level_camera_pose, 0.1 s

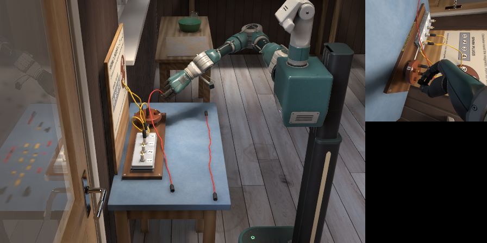R -77 865 1759, -68 67 31, -41 1 -91, 9, tips 15 32 125, 24 56 125, 6 56 126, -10 42 56, -22 42 51. Base. Camera 1001, 0 49 87, 100 0 0
R481716690432567531459501409009t500500500i500500500m500500500r500500500l500500500 B500500500

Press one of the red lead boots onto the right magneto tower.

R476716689423551538457501410001t502519494i499493497m499492496l501499501
